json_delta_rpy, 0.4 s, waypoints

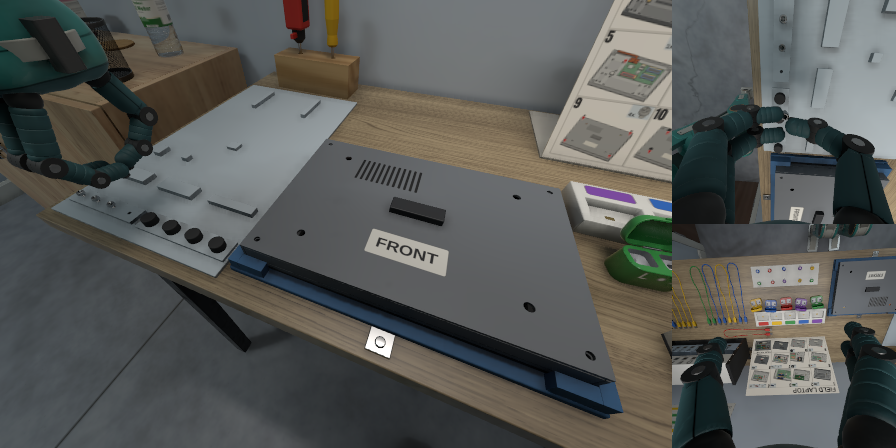R 397 -388 485, 0 0 -100, 0 100 0, 126, tips 0 -75 146, 12 74 147, -12 74 147. L 296 325 73, -4 0 -100, 100 -1 -4, 0, tips 0 10 129, 12 -9 131, -12 -6 130. Base. Head 22 49. Camera 178 29 238, 61 24 -75, 37 -93 0

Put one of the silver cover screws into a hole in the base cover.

{"right": {"position": {"x": 0.5, "y": -0.1, "z": -0.1}, "rotation": {"roll": 0.1, "pitch": -0.1, "yaw": 0.0}}, "left": {"position": {"x": 5.0, "y": -134.3, "z": 3.8}, "rotation": {"roll": 0.3, "pitch": -0.3, "yaw": 0.1}, "thumb": {"thumb_x": 0.0, "thumb_y": -1.1, "thumb_z": -1.1}, "index": {"index_x": 0.0, "index_y": 2.8, "index_z": -1.8}, "middle": {"middle_x": 0.0, "middle_y": -0.6, "middle_z": -0.1}}}
